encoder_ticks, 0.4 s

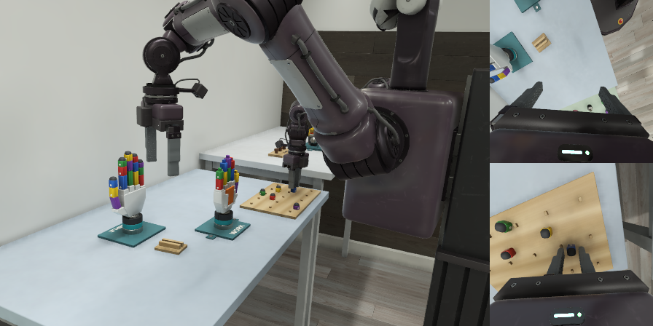R joints 116 62 -132 86 -72 13 -61, 490 -436 40, 0 0 -100, -12 -99 0, 27. L joints 160 43 -147 105 -81 43 -163, 444 309 270, 0 0 -100, -91 41 0, 110. Torso joints 626. Base. Camera -105 860 466, 52 -82 -24, -84 -54 5
3371,2756,548,3028,1224,2197,1351,27,3871,2538,378,3243,1129,2537,189,110,626,0,0,2048

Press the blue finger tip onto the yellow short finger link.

3356,2755,547,3025,1240,2192,1351,3,3871,2538,378,3244,1129,2537,190,110,626,0,0,2048
